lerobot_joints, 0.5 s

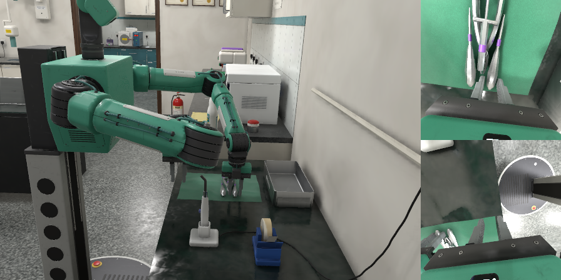R joints 81 21 -102 128 74 -84 18, 348 -25 864, 0 -1 -100, -100 -1 0, 30. L joints 87 18 -115 91 86 -64 -18, 564 43 783, -1 0 -100, 100 -4 -1, 28. Torso joints 628. Base. Camera 495 -1203 1421, -3 95 -32, 100 4 3
{"right_j1.pos": 80.9, "right_j2.pos": 21.0, "right_j3.pos": -102.4, "right_j4.pos": 128.1, "right_j5.pos": 73.7, "right_j6.pos": -83.8, "right_j7.pos": 18.3, "right_grip.pos": 28, "left_j1.pos": 86.6, "left_j2.pos": 18.0, "left_j3.pos": -115.1, "left_j4.pos": 91.2, "left_j5.pos": 86.0, "left_j6.pos": -64.3, "left_j7.pos": -17.7, "left_grip.pos": 26, "t1.pos": 628.3, "forward.pos": 0.0, "left.pos": 0.0, "turn_left.pos": 0.0}

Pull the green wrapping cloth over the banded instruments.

{"right_j1.pos": 81.4, "right_j2.pos": 20.9, "right_j3.pos": -102.5, "right_j4.pos": 128.2, "right_j5.pos": 74.1, "right_j6.pos": -83.7, "right_j7.pos": 18.5, "right_grip.pos": 28, "left_j1.pos": 92.9, "left_j2.pos": 22.2, "left_j3.pos": -113.2, "left_j4.pos": 99.6, "left_j5.pos": 89.1, "left_j6.pos": -68.0, "left_j7.pos": -15.4, "left_grip.pos": 26, "t1.pos": 626.3, "forward.pos": -0.1, "left.pos": 0.0, "turn_left.pos": 0.0}
